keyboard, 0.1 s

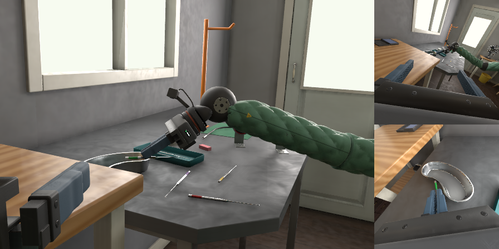R -87 242 788, -81 57 -15, -17 0 98, 4. L -137 98 238, 2 8 100, 100 -5 -2, 110. Camera 305, 1 21 98, 100 -4 0

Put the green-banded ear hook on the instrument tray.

R> d2 r3 w15 e4 x4
